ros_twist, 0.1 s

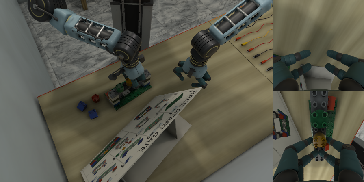R 366 36 103, -9 8 -99, -78 -63 2, 29, tips 18 -20 130, 19 25 131, -19 7 127, -19 -7 127. L 349 260 81, 0 0 -100, 53 85 0, 33, tips 19 25 109, 19 -24 109, -19 -25 109, -19 24 109. Base. Camera 795 61 792, -48 -2 -88, -4 100 0

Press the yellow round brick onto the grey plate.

right_twist: {linear: {x: 0.000, y: 0.000, z: 0.000}, angular: {x: 0.00, y: 0.00, z: 0.00}}
right_gripper: {position: 0.046}
right_thumb: {thumb_x: 0.000, thumb_y: -0.071, thumb_z: -0.001}
right_index: {index_x: 0.000, index_y: 0.062, index_z: 0.000}
right_middle: {middle_x: 0.000, middle_y: 0.130, middle_z: 0.032}
right_ring: {ring_x: 0.000, ring_y: -0.138, ring_z: 0.030}
left_twist: {linear: {x: 0.000, y: 0.000, z: 0.000}, angular: {x: 0.00, y: 0.00, z: 0.00}}
left_gripper: {position: 0.033}
left_thumb: {thumb_x: 0.000, thumb_y: 0.000, thumb_z: 0.000}
left_index: {index_x: 0.000, index_y: 0.000, index_z: 0.000}
left_middle: {middle_x: 0.000, middle_y: 0.000, middle_z: 0.000}
left_ring: {ring_x: 0.000, ring_y: 0.000, ring_z: 0.000}
cmd_vel: {linear: {x: 0.000, y: 0.000}, angular: {z: 0.00}}
